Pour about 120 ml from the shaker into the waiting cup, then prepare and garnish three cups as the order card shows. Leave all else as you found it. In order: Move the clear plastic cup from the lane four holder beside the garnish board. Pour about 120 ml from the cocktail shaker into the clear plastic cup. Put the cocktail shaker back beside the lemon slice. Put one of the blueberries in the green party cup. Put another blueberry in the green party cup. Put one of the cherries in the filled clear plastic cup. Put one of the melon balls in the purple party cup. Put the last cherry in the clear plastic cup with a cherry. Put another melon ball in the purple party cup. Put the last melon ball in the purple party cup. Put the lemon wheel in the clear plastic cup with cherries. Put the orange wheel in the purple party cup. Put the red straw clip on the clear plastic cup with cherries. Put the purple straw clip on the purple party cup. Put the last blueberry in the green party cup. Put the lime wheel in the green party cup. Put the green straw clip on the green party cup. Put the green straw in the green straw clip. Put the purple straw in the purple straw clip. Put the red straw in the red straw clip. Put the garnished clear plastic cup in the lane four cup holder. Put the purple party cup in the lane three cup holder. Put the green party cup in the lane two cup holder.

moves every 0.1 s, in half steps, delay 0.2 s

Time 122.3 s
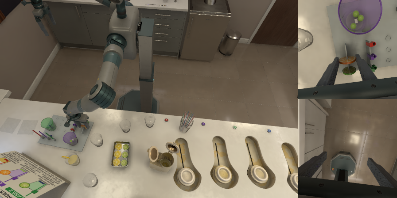C555 R319702550500600500508500600128e363649621 L392789388500600500402500518052e455665375

L502476502
L502456500
L498438498
L485422485498498498500
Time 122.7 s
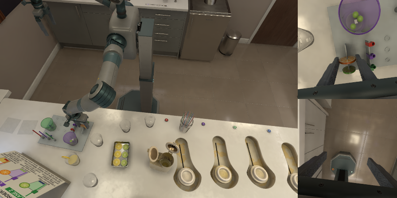C555 R319702549500600500508500600128e363649621 L392786388500600500402500518052e456663375

L468416467499496494500
L451422450500494492500
L440436441500494492500
L431456434498494491500
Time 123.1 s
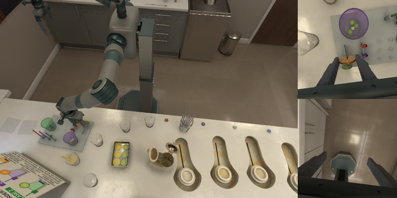C555 R319702550500600500508500600128e363649621 L387772383503600500401503516052e458660376

L428474431498494491500
L432486432498494491500
L439492437497494493500
L454496452
